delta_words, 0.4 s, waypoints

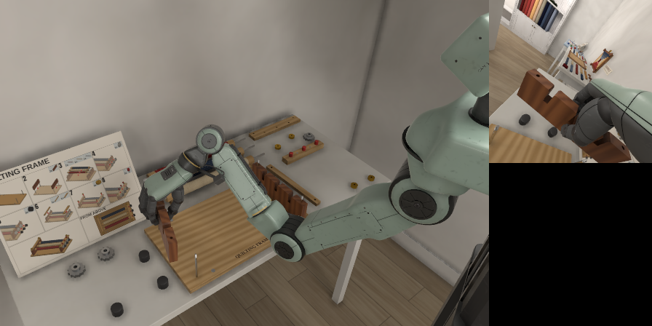R -196 865 817, -15 99 -5, -87 -15 -46, 17, tips 20 37 148, 27 73 150, 5 72 150, -16 70 145. Base. Camera 1871, 2 63 78, 100 -4 0

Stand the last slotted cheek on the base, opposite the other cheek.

R right 32 down 10 away 18 tipnear 1 ccw 13 close 16t500522493i500487496m500496499r501498499 B499500500
